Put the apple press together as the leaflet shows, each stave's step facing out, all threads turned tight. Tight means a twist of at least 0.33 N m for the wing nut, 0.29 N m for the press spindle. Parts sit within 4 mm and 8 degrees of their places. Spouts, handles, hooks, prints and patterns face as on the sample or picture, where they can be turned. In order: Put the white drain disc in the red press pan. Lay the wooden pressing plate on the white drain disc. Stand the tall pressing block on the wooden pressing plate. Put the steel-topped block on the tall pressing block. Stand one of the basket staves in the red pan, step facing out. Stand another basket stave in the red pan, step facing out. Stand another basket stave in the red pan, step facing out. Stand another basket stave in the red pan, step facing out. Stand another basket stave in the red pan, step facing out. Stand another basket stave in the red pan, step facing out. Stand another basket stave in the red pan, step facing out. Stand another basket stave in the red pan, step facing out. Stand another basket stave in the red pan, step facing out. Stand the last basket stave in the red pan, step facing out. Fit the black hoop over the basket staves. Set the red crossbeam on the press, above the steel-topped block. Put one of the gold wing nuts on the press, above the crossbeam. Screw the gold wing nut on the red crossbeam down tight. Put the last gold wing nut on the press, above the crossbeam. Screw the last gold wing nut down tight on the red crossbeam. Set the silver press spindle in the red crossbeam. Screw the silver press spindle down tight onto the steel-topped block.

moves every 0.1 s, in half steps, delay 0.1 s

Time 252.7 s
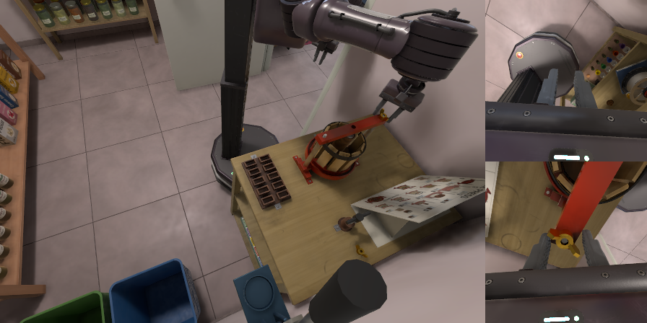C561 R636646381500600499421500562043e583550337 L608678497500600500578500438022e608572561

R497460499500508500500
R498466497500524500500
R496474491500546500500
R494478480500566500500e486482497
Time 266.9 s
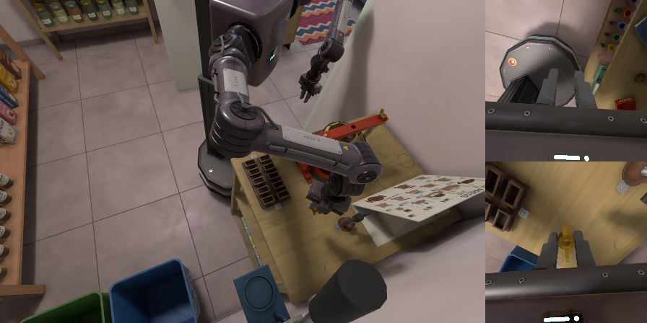C561 R571672304500600500587500451022e501582315 L594709460500600500552500415022e616603522

R511442572
R510434582e512462511
R509432584e515450516
R509430587e517440522
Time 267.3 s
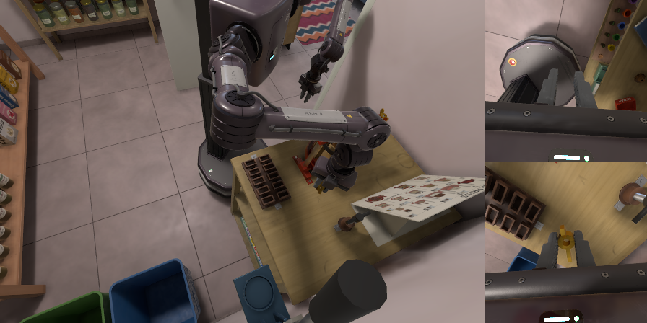C561 R573659319500600499587499451021e501577317 L594709460500600500552500415022e616603522

R509432587e519434529
R508432586e517432534
R505432585e517438534
R506438587e518442536
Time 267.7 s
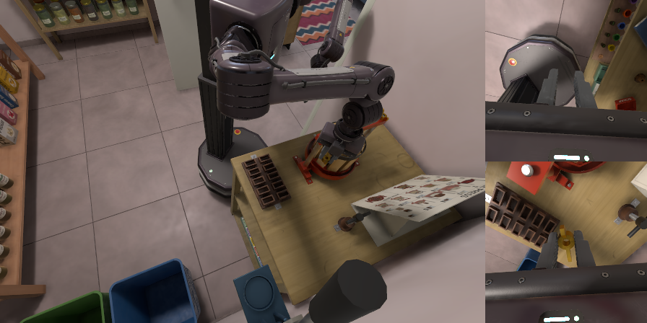C561 R575646335500600499587500451021e503564323 L594709461500600500552500415022e616603522

R507450584e521448536
R508476576e527468528
R511502562e531490515
R508522538e527504504
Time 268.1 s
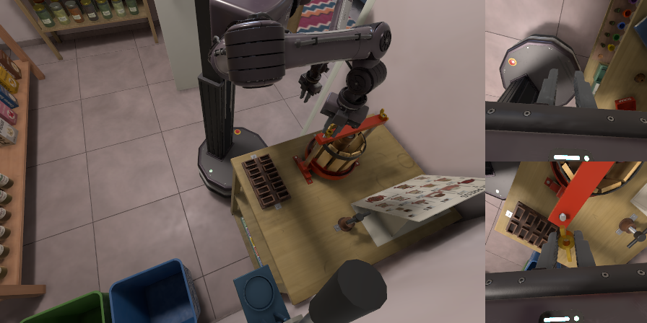C561 R578636355500600499587500451021e507553330 L594709461500600500552500415022e616602521

R501528513e517510496
R498518501e509508496
R497506499e503502498
hold
